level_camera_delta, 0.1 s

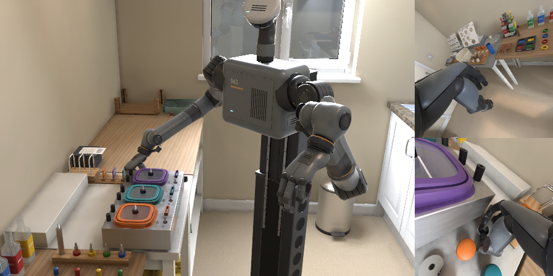R -310 907 1751, 12 98 -16, -89 3 -46, 11, tips 17 27 107, 26 64 109, 6 44 69, -13 40 61. L 215 527 929, -1 100 0, 72 0 70, 36, tips 17 -20 124, 26 -73 124, 6 -73 124, -13 -40 67. Base. Camera 1767, 0 36 93, 100 -1 0

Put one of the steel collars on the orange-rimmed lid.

R500491500500500500496t501501499i500495499m500500497r500501498 L500500500500500500501t500500500i500500500m500499500r500500500 B500500500
